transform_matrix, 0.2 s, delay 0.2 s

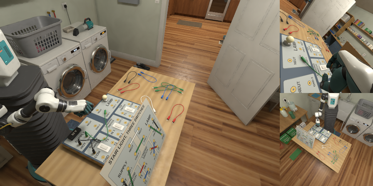R 494 -245 153, 37 2 -93, 89 29 36, 9, tips 18 30 106, 18 65 108, 6 43 74, -10 40 66, -21 39 60. Base. Camera 710 -831 830, 9 73 -67, 99 -10 3
matrix: -0.276 0.889 0.366 0.494 0.958 0.287 0.024 -0.245 -0.083 0.357 -0.930 0.153; gripper: 0.009; thumb: 0.018 0.030 0.106; index: 0.018 0.065 0.108; middle: 0.006 0.043 0.074; ring: -0.010 0.040 0.066; little: -0.021 0.039 0.060
base: 0.000 0.000 0.000

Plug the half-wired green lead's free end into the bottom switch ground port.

matrix: -0.130 0.985 0.112 0.531 0.938 0.086 0.337 -0.181 0.323 0.149 -0.935 0.116; gripper: 0.010; thumb: 0.017 0.029 0.107
